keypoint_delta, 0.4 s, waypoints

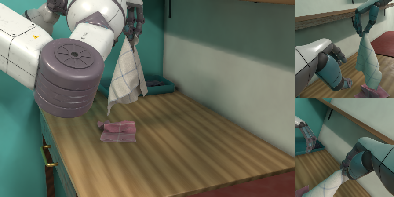R -50 169 1241, 12 94 31, 59 -32 74, 0, tips 20 49 153, 30 61 154, 9 61 155. L -173 234 1394, 32 87 -37, -92 38 9, 56, tips 21 -21 153, 30 -96 155, 5 -97 154. Base. Camera 543, 0 30 95, 100 -1 0

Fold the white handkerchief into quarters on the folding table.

R518501473489499502478499508t506537482i499475488m498487493 L529540478494478451506486484t500502500i500498500m500498500 B500500500
